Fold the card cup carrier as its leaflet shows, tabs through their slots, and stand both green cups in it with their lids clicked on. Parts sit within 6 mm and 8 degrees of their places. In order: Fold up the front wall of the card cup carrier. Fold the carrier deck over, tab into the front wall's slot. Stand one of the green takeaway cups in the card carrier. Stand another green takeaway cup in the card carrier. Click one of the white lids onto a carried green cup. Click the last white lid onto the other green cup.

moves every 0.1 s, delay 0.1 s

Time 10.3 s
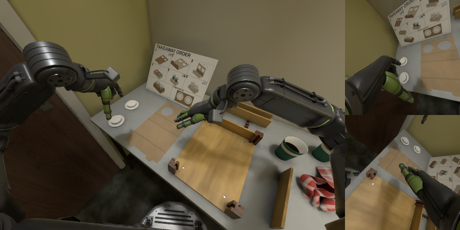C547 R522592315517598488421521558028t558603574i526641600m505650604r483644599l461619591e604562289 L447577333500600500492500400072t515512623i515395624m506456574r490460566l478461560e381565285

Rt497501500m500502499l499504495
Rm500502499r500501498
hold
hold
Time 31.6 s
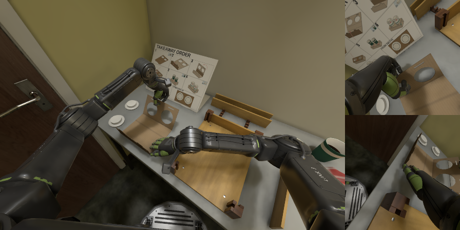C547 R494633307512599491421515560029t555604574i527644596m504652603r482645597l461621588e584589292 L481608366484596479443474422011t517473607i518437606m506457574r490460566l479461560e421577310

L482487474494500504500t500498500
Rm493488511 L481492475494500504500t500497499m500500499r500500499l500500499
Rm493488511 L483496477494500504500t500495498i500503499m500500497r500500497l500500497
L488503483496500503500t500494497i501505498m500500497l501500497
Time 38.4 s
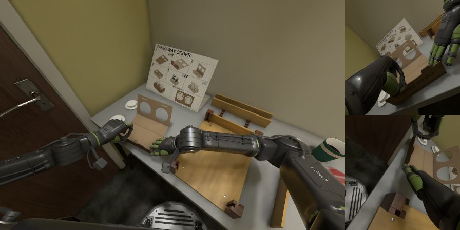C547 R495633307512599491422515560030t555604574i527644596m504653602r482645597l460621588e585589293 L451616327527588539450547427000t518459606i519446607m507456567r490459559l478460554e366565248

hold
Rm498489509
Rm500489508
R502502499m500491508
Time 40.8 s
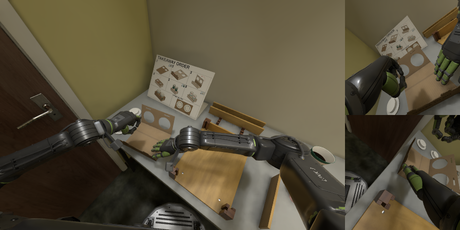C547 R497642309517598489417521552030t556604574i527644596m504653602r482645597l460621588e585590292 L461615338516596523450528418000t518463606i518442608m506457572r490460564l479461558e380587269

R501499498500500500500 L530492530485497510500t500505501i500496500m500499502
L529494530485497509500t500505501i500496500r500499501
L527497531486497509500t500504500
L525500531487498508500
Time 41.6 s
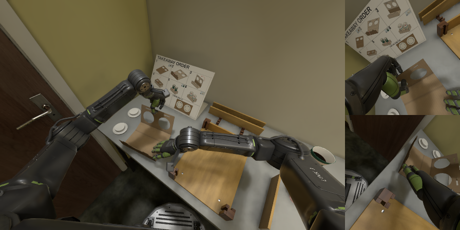C548 R496642309518598489417521551030t556604574i527644596m504653602r482645597l460621588e584590291 L483616364489597479454477414011t518471607i518435608m506456574r490460566l479461559e420584306

L504504508498499502500
hold
hold
hold
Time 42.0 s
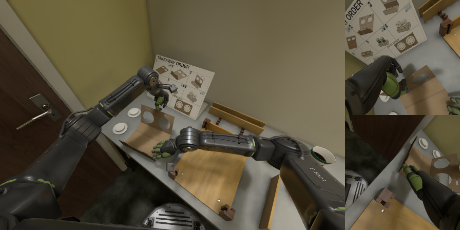C548 R496642309518598489417521551030t556604574i527644596m504653602r482645597l460621588e584590291 L484618366488597477455474415011t518471607i518435608m506456574r490460566l479461559e424583307

R500499500 L500499499500500500500
hold
R501504499 L500502498t500499500i500501500
R503513499500499500500 L499508497
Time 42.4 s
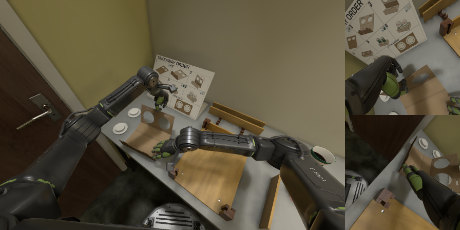C548 R496642309518598489417521551030t556604574i527644596m504653602r482645597l460621588e584590291 L484618366488597477455474415011t518471607i518435608m506456574r490460566l479461559e424583307

R505518498500498500500 L499512496t500498499i500502499
R506517497 L499512495t500496498i500504498m500500498r500500499l500500499
R506515497 L498512495t500499499i500502499m500501500r500500501l501500500
R507513496m500501499 L498513495t500497499i500504499m500500499r500500499l500500499
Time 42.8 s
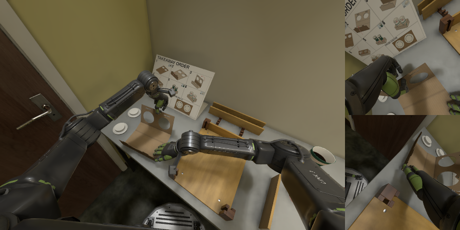C548 R498649308517598490416520550031t556604574i527644596m504655601r482645597l460621588e586593288 L484623365488597477455474415006t518468605i518438607m506456573r490460565l478461559e422587305

R506512496m500499500 L499510496t500499501i500500501m500500501r500500501l500500501
R504508497m500497504 L499505498t500498500i500502500r499500500l500501500
Ri500499501m500495507l500499500 Lt501495498i501505498m500500498r500500497l500500498
Rm500495507r500498502 Lt500500501i500500501m500500501r500500501l501500500
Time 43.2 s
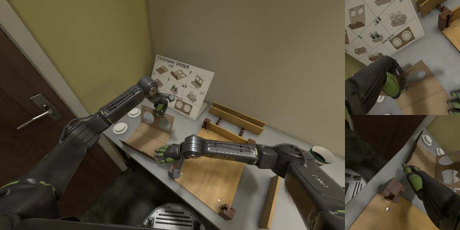C547 R499652308515599492415517550034t556604574i527645595m505660594r482646595l460621588e588594286 L483627364488597477455474415003t518466606i518440607m506457573r490460566l479461559e422588305

Ri500498502m500493509r500498503 Lt500497501i500503501r500500501l500500501
Ri500498502m499491510r500497503l499504495 Li500503501
Ri500498502r500497503 Li501505500
R502505498i500498503m499491510 Lt500497500i501505500
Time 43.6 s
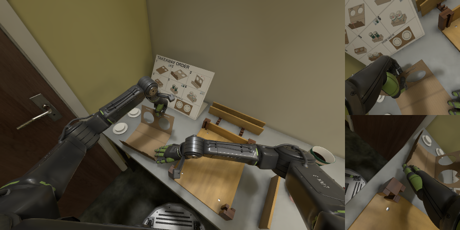C547 R499652308514599492415517550032t556604574i527644596m505659595r483645597l461619590e588594286 L483627364488597477455474415000t518463606i519444608m506457574r490460566l478461559e422588305

Rm500491511r500498503 Li500499500
Rm500490512r500497504 Li500499500
Rm499489512r500498503 Lt500497500
Ri499499501m499489512 Lt500496500
Rm499489513 Lt500499499i500502499
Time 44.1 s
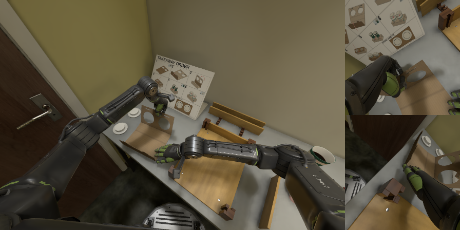C547 R499652309514599492415516550031t556604574i527643598m504657596r482645598l460620588e588594286 L483627364488597477455474415000t518460607i519444608m506456574r490460566l478461560e422588305

Rm500488514 Lt500497497i500505497m500500498r500500498l501500498
Rr500498502 Lt501494495i501509495m500500497r500500497
Rm500486515 Lt501493495m500500497r500500497l501499497
Rm500485516 L501497495503502499500t501492496m500500497r500500497
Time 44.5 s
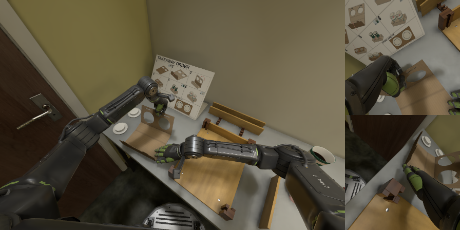C547 R499651309514599493415516550031t556604574i526643598m504657598r482644599l460621588e588594286 L483627364488597477455474415000t518459606i519446607m506456571r490460563l479461557e422588305

Ri500500499m500484517r500499500 L503494488507507496500m500500497r500500497l501500498
Ri500501499m500483517 L503493481510509494500m500500497r500500497l500500498
Rr500501499 L500493478511509493500i502508496m500500497r500500497l500500498
Rm500483516 L494493477512506492500
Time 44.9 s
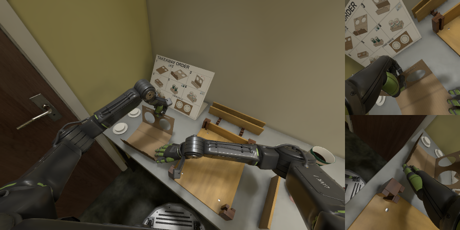C547 R499651309513599493415515550030t556604574i526643597m504655600r482643599l460621588e589594286 L484625359492599490446487417000t518459606i519446607m506456568r490460560l479460555e413592299

Rm500483516r500501499 L487494475513503491500t501492495m500500497r500499497l500499498
Rr500501499 L482496472513501490500e458507463
L480499471513500490500e457504459
Rm501483515 L479502470513500491500m500499498r500499499l500499498e460502455
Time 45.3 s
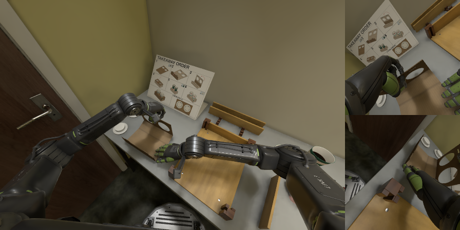C547 R499651309513599493415514550030t556604574i526644597m504654601r482645597l460621588e589594286 L479622349507599510442512419000t518460606i521446608m506456565r490459557l478459552e395595283

L478505470512500491500
Rm501483516 L479507472511500492500
L480509475510500494500r499499499
Rm502483516 L481510478508500495500
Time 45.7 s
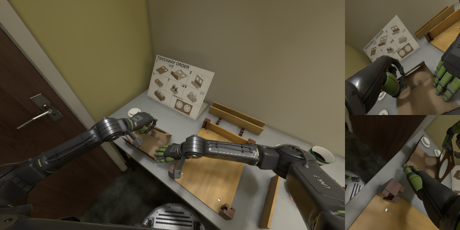C547 R499651309513599493415514550030t556604574i526644597m504654601r482645597l460621588e589594286 L471624337520594528445534424000t518462608i521445608m506455563r490458556l478459551e381594263

L481511479506500496500
L485509484504500498500
L491505494
L495503501
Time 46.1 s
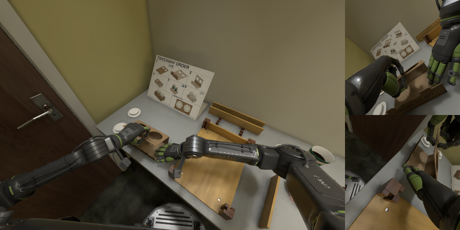C547 R499651309513599493415515550030t556604574i526644597m504654601r482645597l460621588e589594287 L465627329526590536447544427000t518463608i521445608m506455563r490458556l478458551e376591252

Lt501487492r500499500
L496502503500499501500
hold
Rm502482516
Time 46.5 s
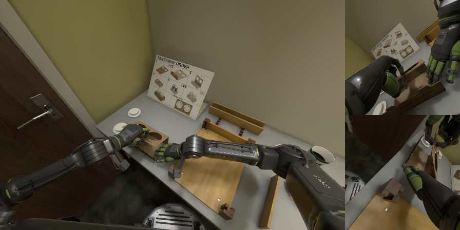C547 R499651309513599493415515550030t556604574i526644597m504654601r482645597l460621588e589594287 L465627329526589536448545427000t519463609i521446606m506455563r490457556l478458551e376591252

Lt500487491i499507498
hold
L495504499501500500500
Rm501482516 L491508493503500498500t500486490
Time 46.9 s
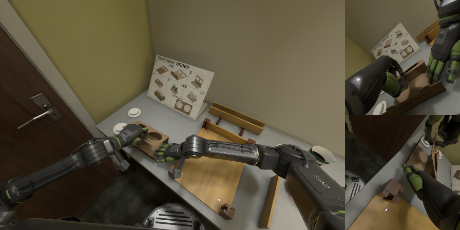C547 R499651309513599493415514550030t556604574i526644597m505653602r482645597l460621588e589594286 L464628328528588538448547428000t519463609i519446606m506455563r490457556l478458551e376591250

L488510489505499497500
L488511488505499498500
L489511489505500498500i501506500
L490512491504500498500
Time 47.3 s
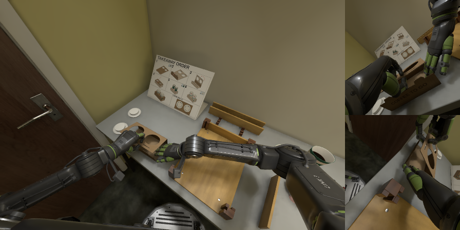C547 R499651309513599493415514550030t556604574i526644597m504653602r482645597l460621588e589594287 L461632323532584544451555432000t519463609i520446606m506455563r490457556l478458551e375593239

L492510493503499499500
hold
L497503501t500485488
L498502502499500501500
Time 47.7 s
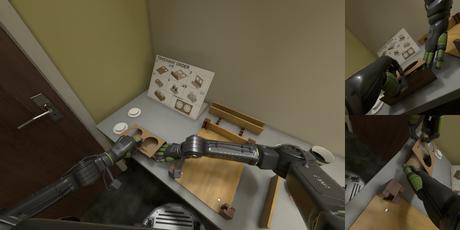C547 R499651309513599493415514550030t556604574i526644597m504653602r482645597l460621588e589594287 L460633321533582547452557433000t519463609i520446606m506455563r490457556l478458551e377594233

hold
Rm502482516 Li500505500
L498504502
L498507503
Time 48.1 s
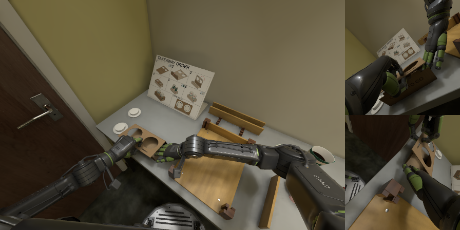C547 R499651309513599493415514550030t556604574i526644597m504653602r482645597l460621588e589594287 L460633321533582546452557433000t519463609i519446606m506455563r490457556l478458551e377594233

L498509503
L498510503t500484487i500504501
L499509503
L499507505
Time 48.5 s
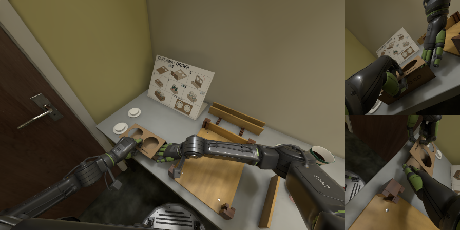C547 R499651310513599493415514550030t556604574i526644597m504653602r482645597l460621588e589594287 L460637322533582546452557433000t519464609i519446605m506455563r490457556l478458551e378596233

L500506506
Rm502482517 L501505507
L500507507
L499510505
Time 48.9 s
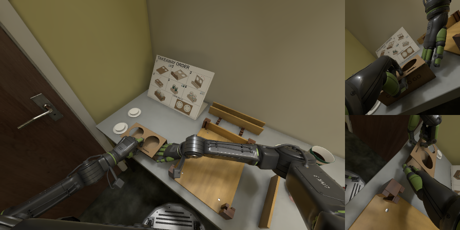C547 R499651310513599493415514550030t556604574i526644597m504654602r482645597l460621588e589594287 L461637323534582547452557434000t519463608i519445604m506455563r490457556l478458551e379598234

L498511503
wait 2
Rm502481516
hold
R503505497m502482515
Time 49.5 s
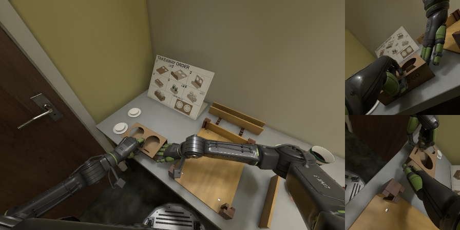C547 R499651310513599493415514550030t556604574i526644597m504653602r482645597l460621588e589594287 L461639323533582546452557434000t519464609i519446604m506455563r490457556l478458551e380599234

R502500497496501494500
R501496497496502495500
R501493498496503496500m502483514
R505489496
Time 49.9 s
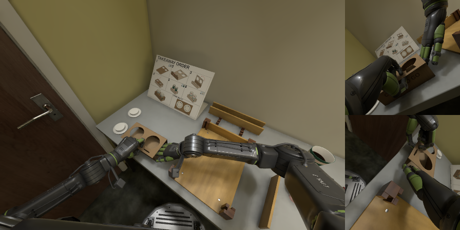C547 R499649309514599491416517552026t556604574i526644597m505646608r482645597l460621588e588594288 L461639323534582546452557434000t519464609i519446604m506455563r490457556l478458551e380599234

R513485492m500489509
R518480489m500495504
R519473487m499510492
R519466488m498515487l500499500e517480500 Lt500491494i500503502
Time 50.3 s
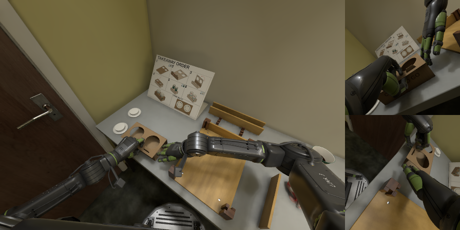C547 R504641305517598489417520553020t556604574i526644597m506635618r482645597l460621588e594589287 L461639323533582546452557434000t519464609i519446604m506455563r490457556l478458551e380598234

R517461489m498514488e516477502 L499502501t500499500i500501500
R517458491500501499500m499508492 L498501500t500502500i500498500
R520457492500502499500m500505495l499504495 L498501499t500504499i499496500
R527464497500505500500 L498500498t499510498i498488502m500500502r500501502l500501501
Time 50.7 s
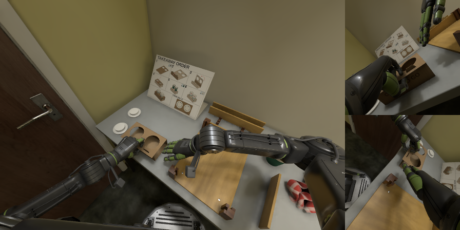C547 R513622300517598490418520554029t556604574i526643597m504652603r482645597l461619590e601579287 L460639323533583546451556433002t519466609i519444603m506455563r490457556l478458551e379598234

R536476504501510501500 L498498498t498515496i497480503m500500506r500500504l501502505
R543487510502515501500 L499495497t498510498i498487503r500501504l500501504
R547494513502517500500 L499493495t498504499i499495502m500500506r500503504l501502504
R548497513502517500500 L500489496497499502500m500501505r500502504l501501504
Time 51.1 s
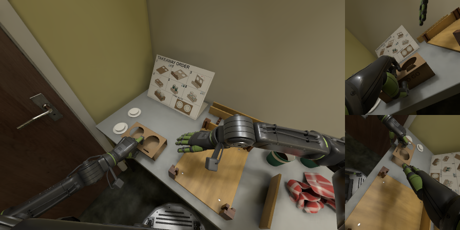C547 R528615303514598489428518567030t556604574i526644597m504653602r482645597l460620589e615572274 L460638322532583546451556433023t517479606i517427607m506455569r490458560l478460555e378596233

R548497511503518500500 L501484499493498505500t500499500m500501505r500501505l501500504
R547497510503518501500 L502479504489497507500
R547498508503518501500 L504476507487496508500
R548497506503519500500 L505472512486496509500r500500501l500500501
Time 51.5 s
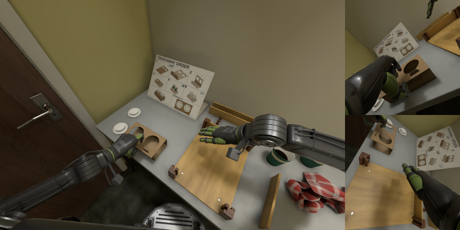C547 R552614309509599490452513587030t556604574i526644597m504653602r482645597l460620589e627566256 L460630323522591534450541424021t517478606i517428607m506457574r490460565l479461559e373588246

R547497503502518500500 L506468518485497509500e512504546
R546497503502518501500 L500469523487497508500
R546497502503518501500 L486475527490495505500
R546496501503518500500 L472481530493491503500
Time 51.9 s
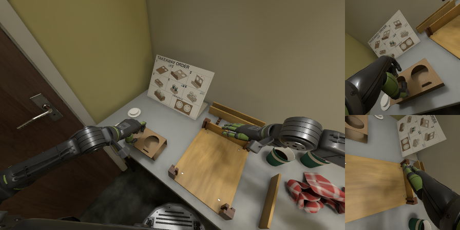C547 R572613310505599491478510597030t556604574i526644597m504653602r482645597l460620589e631559238 L458618332510598517451519415021t517478606i517428607m506457574r490460566l479461560e377588263

R546496500503518500500 L464485532495489502500
R545497500503518500500 L461487533496489501500
R545497500503518500500 L461488533496489501500
R546497500503518501500 L461488533495489502500
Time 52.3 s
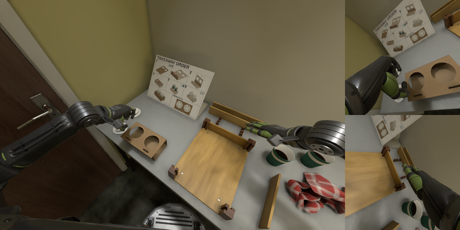C547 R590612311503600494502506600030t556604574i526644597m504653602r482645597l460620589e632551226 L444613345506599511464512408021t517478606i517428607m506457574r490460566l479461560e377583268

R547497500503518501500 L462488533495489502500
R546497499503518500500 L462488532496489502500
R544498499502517500500e499496487 L462488532496489502500
R538504500502515500500 L466489529497490501500
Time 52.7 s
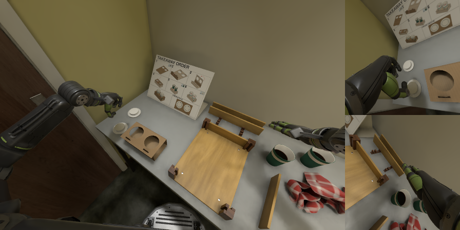C547 R613611311500600498533502595030t556604574i526644597m504653602r482645597l460620589e631547218 L425608362501600503481503402021t517478606i517428607m506457574r490460566l479461560e379581275

R529513500502512500500 L474491522498492501500
R518521499501507500500 L483495513498495501500
R507522499 L493497505
R500516498
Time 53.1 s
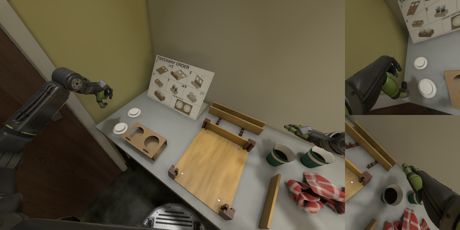C547 R622619312500600500543500590030t556604574i526644597m504653602r482645597l460620589e631548218 L417606369500600499489499401021t517478606i517428607m506457574r490460566l479461560e382580279

R499506498
hold
hold
hold
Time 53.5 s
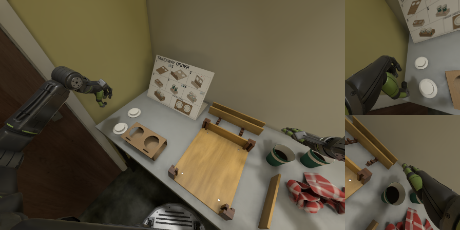C547 R622621311500600500543500590030t556604574i526643597m504653602r482645597l460620589e631548219 L417606369500600500489500401021t517478606i517428607m506457574r490460566l479461560e382580279

hold
hold
R499499500 L498499498
hold
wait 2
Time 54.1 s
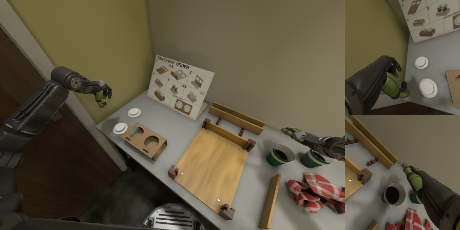C547 R622621312500600500543500590030t556604574i526643597m504653602r482645597l460620589e631548219 L417606368500600500489500401021t517478607i517428608m506457574r490460566l479461560e381580279

Lt500500502i500499503m500500501
Lt501505509i500492511m499499512
Lt501517516i501479517m498490532
Lt501527515i505472513m499462546
Lt497528507i506480505m501441536
Lt498516501i506492500m502457517
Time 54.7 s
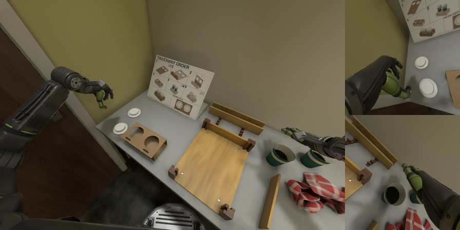C547 R622621312500600500543500590030t556604574i526643597m504653602r482645597l460620589e631548219 L417606368500600500489500401080t517505625i521398625m505421624r490460566l479461560e381580279

Lt498507499i503496499m501475501
Lt499502499m500489499
hold
hold
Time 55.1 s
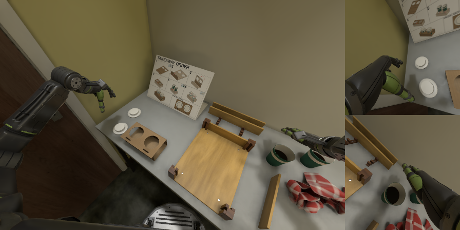C547 R622621312500600500543500590030t556604574i526643597m504653602r482645597l460620589e631548219 L417606368500600500489500401096t515512623i524394624m506394625r490460566l479461560e381580279

Rt503498501i500498502
Rt518481511i499490510m500494506r500491508l500499500
Rt521453530i499479519m501480516r502455523l502481512
Rt499425543i498471522m502464521r506411506l511440510
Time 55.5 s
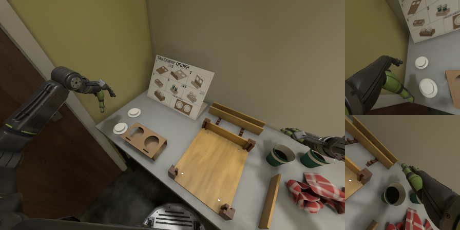C547 R622621312500600500543500590039t573585586i526633608m505645610r483629610l461615594e631548219 L417606368500600500489500401096t515512623i524394624m506394625r490460566l479461560e381580279

Rt456411539i498473516m502464515r507410462l517424480
Rt445430521i499483509m501477508r505446451l513446459
Rt458464505m500488502l510482463
Rt483482497l504499484
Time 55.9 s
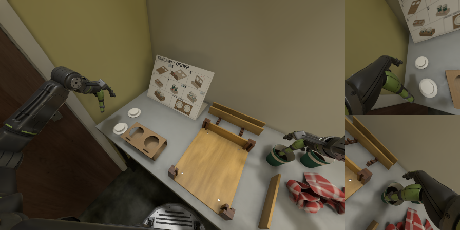C547 R622621312500600500543500590096t525495625i524607624m506609626r490540572l478539565e631548219 L417606368500600500489500401096t515512623i524394624m506394625r490460566l479461560e381580279

Rt490492498r500500494l501500495
Rr500501495l501500498
hold
hold
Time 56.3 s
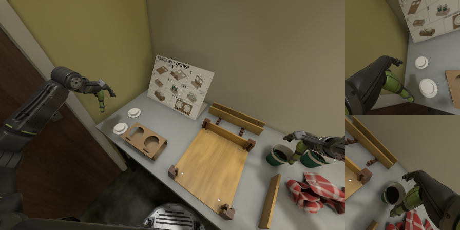C547 R622621312500600500543500590096t515488623i524606624m506606625r490540566l479539560e631548219 L417606368500600500489500401096t515512623i524394624m506394625r490460566l479461560e381580279

hold
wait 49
R499506502t500504501i500495501m500495500 Lt500485502i500512501m500512500
R499513505
R499515504 L500499499i500511500m500511500
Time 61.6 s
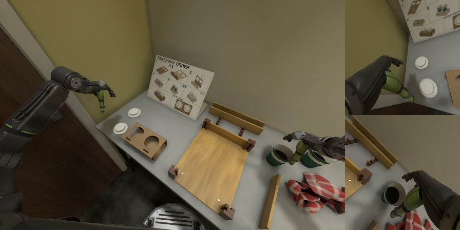C547 R622623313500600500543500590096t515490623i524603625m506603625r490540566l479539560e632549221 L417606368500600500489500401089t515505624i523402626m506400626r490460566l479461560e382580279

R500513501t500509501i500493500m500495500 Lt500502501i500498500m500499500
R499512499t500515501i500487500m500488500 Lt500500499i500500501m501500500r500500497l500500498
R500511498t500513500i500488500m500488500 Lt500501498i500502500m500504500r501500500l501500500
R500506499t500499500i500495500m500495500 Lt500501499i500503500m500505500r500500501
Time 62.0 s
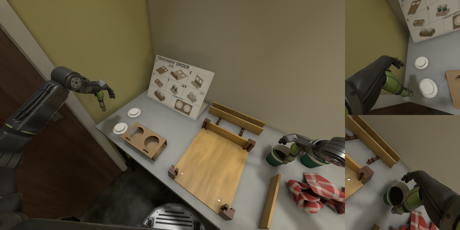C547 R622630313500600500543500590073t515503625i524590625m506592625r490540566l479539560e632551223 L417606368500600500489500401077t515498625i523407626m506406625r490460565l479461559e381580279

Rt500498500 Lt500500499i500502499l500500501
R500500499t500507500i499497500m500498500r500500499l500500499 Li500499500
Rt500512500i499496500m500496500r500500497l500500497 Lt500494500i500501500m500503499r500500498l500500498
Lt500499500m500501500r500500499l501500500
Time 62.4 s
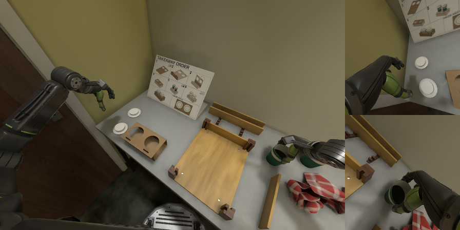C547 R622631313500600500543500590072t515503624i524589625m506590625r490540566l479539559e632551223 L417606368500600500489500401075t515498625i523408626m506409625r490460566l478461560e381580279

Ri500495500r500500497l501500497 Lt500495500i500504500m500503500r500500499l500500499
Rt500507500r500500497 Lt500501500i500500499m500499501r500500501l500500501
Rr500500497l501501498 Li500499500m500498500
Rr500500497l500500498 Lm500498500
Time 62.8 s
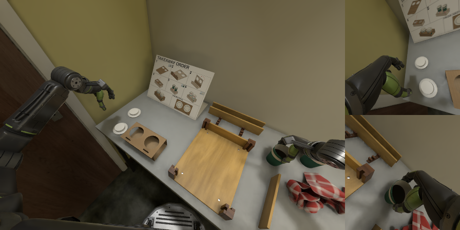C547 R622631313500600500543500590070t515504624i524588625m506590625r490540562l479539556e632551223 L417606368500600500489500401070t515495625i523410625m506411626r490460565l479461559e381580279

R499498500
R499493500r500501498l500501498
R499486499
R500478499
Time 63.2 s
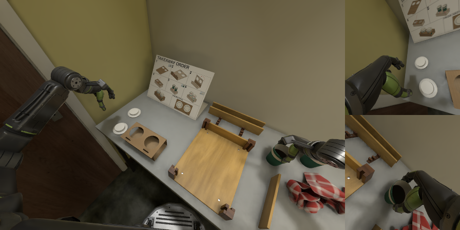C547 R621629313500600500543500590070t515504624i524588625m506590625r490541559l479540553e632551223 L417606368500600500489500401073t515497625i523409626m506409626r490460566l479461560e381580279

R500474499r499501499l500501499
R499482499
R499493499
hold
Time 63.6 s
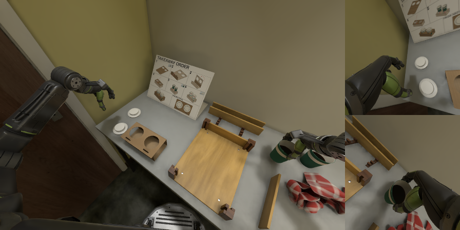C547 R622622313500600500543500590070t515504624i524588625m506590625r490542558l478541552e632549221 L417606368500600500489500401073t515497625i523409626m506409626r490460566l479461560e381580279

hold
R500489499500498500500
R499478499500495500500
R495470500500493500500
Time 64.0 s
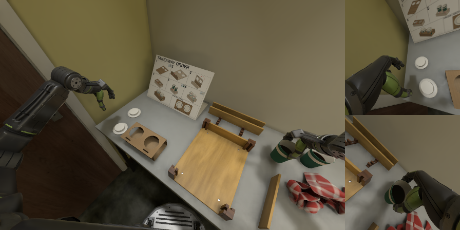C547 R622617313500600500540500592070t515504624i524588625m506590625r490542558l478541552e631548219 L417606368500600500489500401073t515497625i523409626m506409626r490460566l479461560e381580279

R488468501500491500500
R474476504500490500500
R460487506500491500500
R452495508500492500500t502507501r500501499
